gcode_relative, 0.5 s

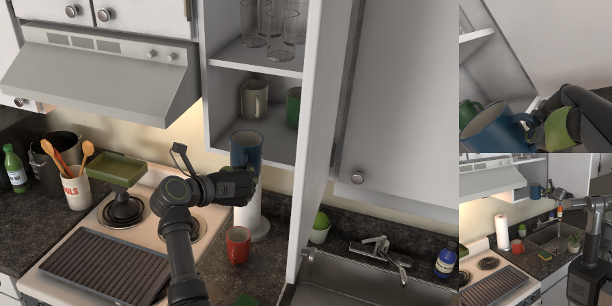R 572 -301 508, 94 13 -31, 13 -99 0, 0, tips 15 42 112, 25 56 111, 5 58 114, -11 55 112, -28 73 99. Camera -169 -565 1069, 77 31 -55, 37 -93 -1

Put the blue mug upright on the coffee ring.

G91 G1 X0.8 Y28.4 Z-118.3 A-0.1 B0.1 C-1.8 S0.0
M100 (thumb) 0.9 -1.3 1.3
